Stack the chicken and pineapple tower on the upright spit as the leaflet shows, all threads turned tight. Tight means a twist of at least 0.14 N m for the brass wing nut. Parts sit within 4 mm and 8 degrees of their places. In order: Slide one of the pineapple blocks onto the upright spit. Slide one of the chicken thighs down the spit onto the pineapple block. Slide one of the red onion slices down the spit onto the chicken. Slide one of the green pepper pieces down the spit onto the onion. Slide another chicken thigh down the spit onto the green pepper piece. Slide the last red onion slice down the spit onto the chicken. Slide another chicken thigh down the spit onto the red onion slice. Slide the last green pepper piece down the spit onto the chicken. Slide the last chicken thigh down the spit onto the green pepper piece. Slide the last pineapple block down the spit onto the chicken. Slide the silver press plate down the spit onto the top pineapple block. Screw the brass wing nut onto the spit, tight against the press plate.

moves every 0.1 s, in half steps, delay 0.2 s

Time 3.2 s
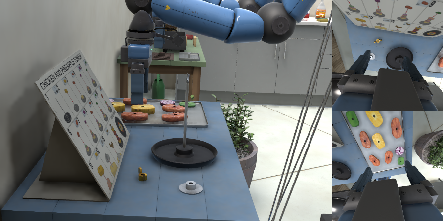C517 R496555630500600500505500600094e572521624 L487568502500600500505500600094e566520508

hold
R497510503500500506500 L505490497500500503500
R489528509501498511470 L511478493501498508500
R481550516502498520500 L519460487500496516500
R474570522502496528500 L525444479502496523500
R468582525501496533500 L530434473502496525500
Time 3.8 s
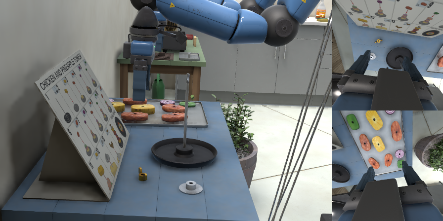C517 R494561632492600500504500600066e575523624 L489563501494600500504500600094e570523508

R467586527500496537500 L534426471500494528500
R467584527501496540500 L536424473500494531500
R468580528501494540500 L538424477501494530500
R471572525500494537500 L535428477499494526500
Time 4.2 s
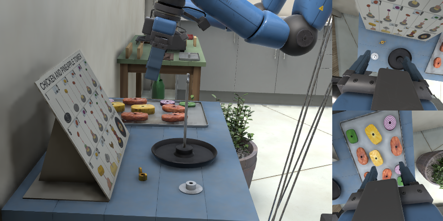C517 R486580638467594500501500600064e585527625 L496547495472596500500500600094e582528507

R475562523500496534500 L530436480499496523500
R480550517501496527500 L522452487499496517500
R485534511500498518500 L515468492501496511500
R492518506501500511500 L509484495500498506500
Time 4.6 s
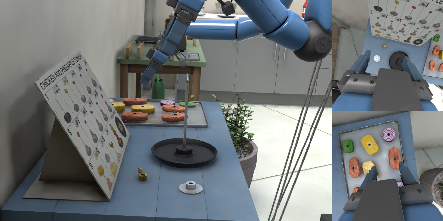C517 R481593642445584498497500600064e589528626 L503533491456590498496500600094e590530507

R497506503 L503494497
hold
hold
hold
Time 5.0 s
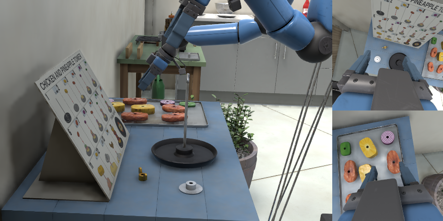C517 R480596643441581499497500600064e590529626 L504531490453588498495500600094e591531506

B497498506
B488493521
B478487538
B472482550
B471481552
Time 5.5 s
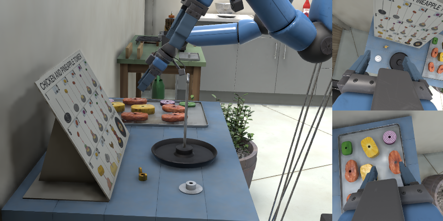C517 R479597638442581496493500600064e591529626 L509532486454589496491500600094e599531506

B474484546
B482489531
B494496513
hold
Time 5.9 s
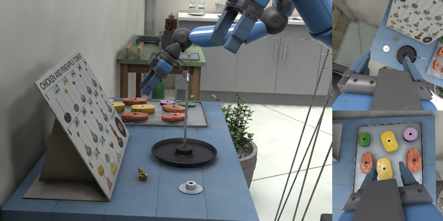C517 R484595622442581488479500598064e594529626 L537530477454588489477500597094e619531509

hold
hold
hold
hold
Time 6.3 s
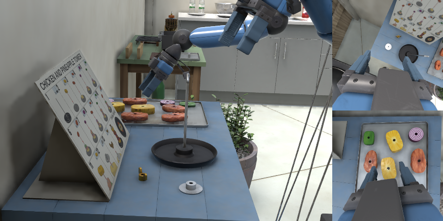C517 R482597621443581487478500597064e594529626 L535532475455589489476500597094e618531509

hold
hold
hold
hold
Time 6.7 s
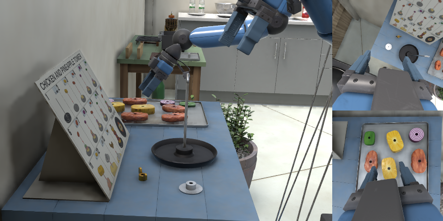C517 R484595621442581487478500597064e594529626 L537531476455588489476500597094e619531509

R498502499
R503506500e500508500 L503506500e500508500
R504512501e500516500 L504512501e500516500
R502512501e500516500 L503512503e500516500
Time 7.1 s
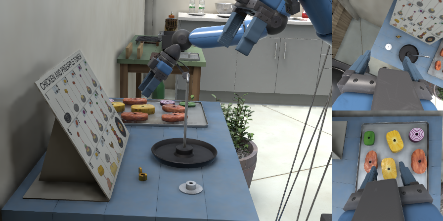C517 R482596621443581487478500597064e594529626 L536532475455589489476500597094e618531509

hold
hold
hold
hold
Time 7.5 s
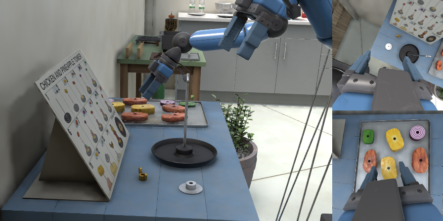C517 R483598621443581487478500597064e594531626 L537533476455588489476500597094e618533509

hold
hold
hold
hold
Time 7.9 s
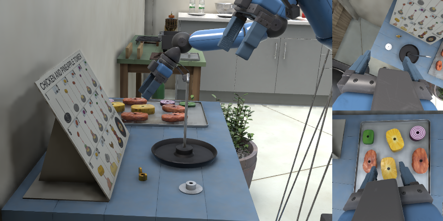C517 R483598621443581487478500597064e594531626 L536534476455588489476500597094e618533509

R500518500
R500534500500502500500
R499542502
R499544502500502500500
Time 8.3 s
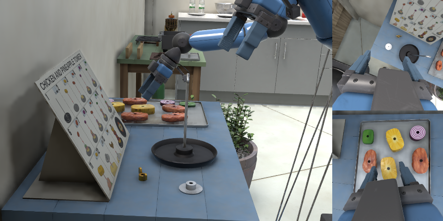C517 R483601621443581487478500597064e593531626 L536534476455588489476500597094e618533509

R502540501
R502530501
R500516500
hold
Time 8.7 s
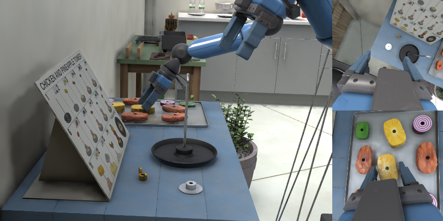C517 R483610621443581488479500598064e589529626 L536534476455589489476500597094e618533509

hold
R502500501500500500488
R502500501
hold
hold
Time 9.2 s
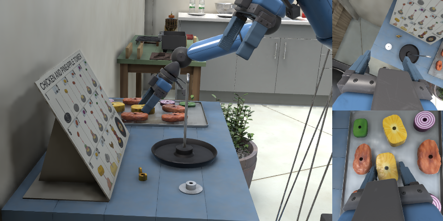C517 R483612621443581488479500598064e588529626 L536534476455588489476500597094e618533509

hold
hold
hold
hold
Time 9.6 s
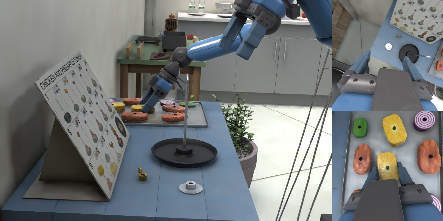C517 R483612621443581488479500598054e588529626 L536534476455588489476500597094e618533509

R502480491500492500500
R505458481500484500500
R511440462500476500500
R517432446500472500500
R518440442500474500500
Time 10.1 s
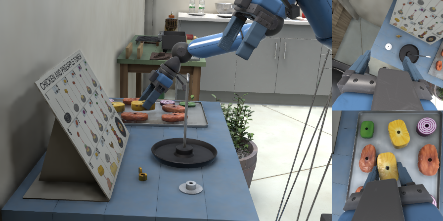C517 R484604617444581482468500595054e592531626 L536534476455589489476500597094e618533509

R514454449500478500500 L501500498
R508476472500486500500
R502492491
hold
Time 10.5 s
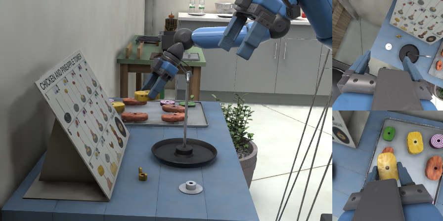C517 R487594607448581474454499589054e596532624 L537534475455588489476500597094e618533509

hold
hold
hold
hold
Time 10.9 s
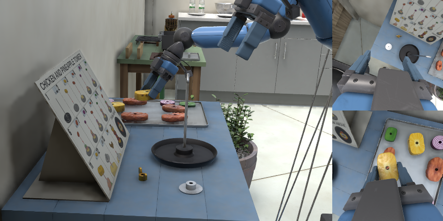C517 R487594607448581473454500589054e596532624 L536534476455589489476500597094e618533509

R502498501
hold
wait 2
R507482480500492500500
R515464455500484500500
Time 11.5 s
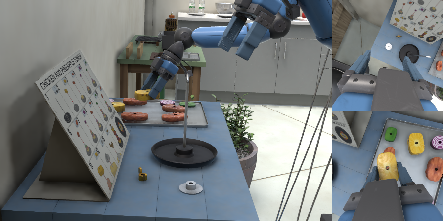C517 R487594607448581473454500589054e596532624 L536534476455589489476500597094e618533509

R520450436500476500500
R526442423500470500500
R527438415500468500500
R528438414498468499500
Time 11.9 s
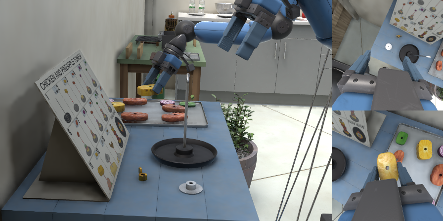C517 R491584594454581465439499579054e598532622 L536534476455589489476500597094e618533509

R529438412498468499500
R529440412500468500500
R531440411499468502500
R531440411497468500500
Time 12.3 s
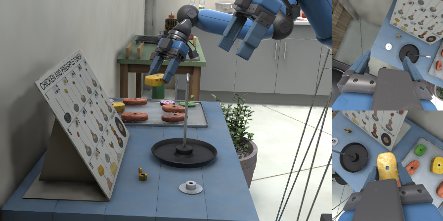C517 R498571575463582455422500563054e597532619 L536534476455589489476500597094e618533509

R531444411498466499500
R531444411500466500500
R533446411500468500500
R533448411498468499500
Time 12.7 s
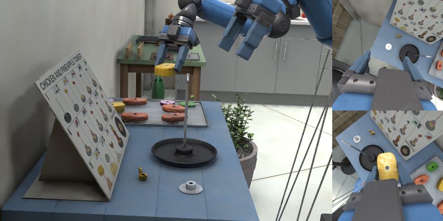C517 R505558555476581447409500541054e592530613 L537534476455588489476500597094e618533509

R535452409498466499500
R536460407500466500500
R535482415500468500500
R531502426498472499500
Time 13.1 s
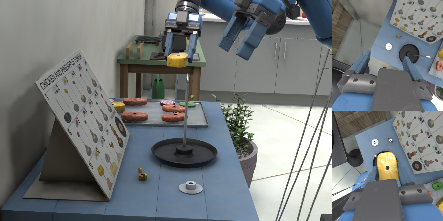C517 R513548535490581443401500517054e585525605 L536534476455589489476500597094e618533509

R520520454498484499500
R507526482499494502500
R503518497499498502500
hold
